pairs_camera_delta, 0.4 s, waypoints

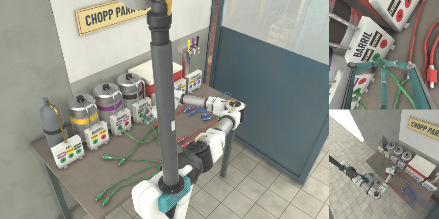R -116 56 1762, -49 27 83, 50 86 2, 12, tips 0 -16 198, 9 4 198, -10 4 198. Base. Camera 1973, 1 -79 -61

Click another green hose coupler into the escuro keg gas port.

position x=-8 y=-3 z=+7 grip=-12 thumb thumb_x=+0 thumb_y=+2 thumb_z=+0 index index_x=-13 index_y=-2 index_z=-4 middle middle_x=+14 middle_y=-1 middle_z=-5 | base forward=+0 left=+0 turn_left=+0.0
